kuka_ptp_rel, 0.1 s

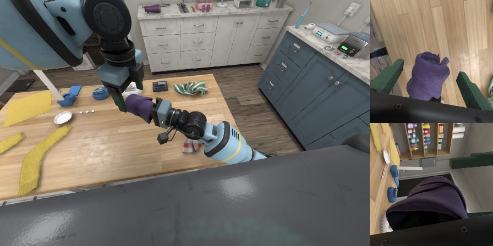R joints 44 16 -49 112 -131 18 -112, 458 99 1061, 44 89 13, -18 -6 98, 19. L joints 120 24 -88 101 97 -100 -40, 458 96 1103, 7 13 -99, 90 -44 1, 90. Torso joints 472. Base. Head -10 55. Camera 141 -13 1380, 57 -10 -82, -17 -99 0

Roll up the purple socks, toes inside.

R: GRIP(20.4)
L: PTP_REL {A1 -0.91, A2 0.23, A3 -0.45, A4 0.41, A5 -0.96, A6 0.66, A7 0.11}
